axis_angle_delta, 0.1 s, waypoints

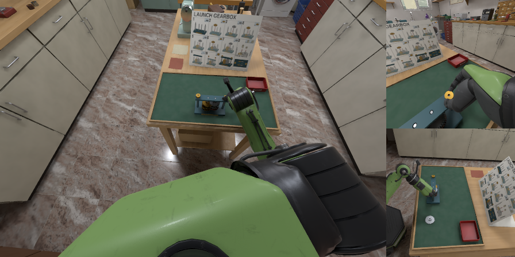R 482 -308 126, 52 24 -82, 27 -96 -10, 8, tips 15 30 124, 16 64 125, 6 44 64, -10 41 57. Base. Camera 111 -19 639, 43 -13 -89, -29 -96 0

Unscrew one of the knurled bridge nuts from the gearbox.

position: 0.2 0.2 0.2; rotation: -0.51 0.53 0.68 28.3; gripper: 0.0; thumb: 0.2 1.4 -0.4; index: 0.2 -1.6 -0.5; middle: 0.0 0.1 -0.1; ring: 0.0 0.1 -0.1
base: 0.0 0.0 0.0
